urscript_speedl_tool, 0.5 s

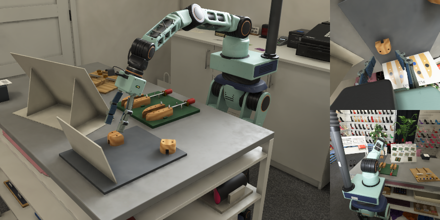R -175 549 1133, -36 89 -28, 62 0 -78, 72. Base. Camera 638, 0 40 92, 100 -1 0

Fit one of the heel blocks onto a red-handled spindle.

speedl(in_tool([0.008, 0.001, 0.012, 0.00, -0.01, 0.00]), a=5)
rq_move(122)
set_base([0.000, 0.000, 0.000])
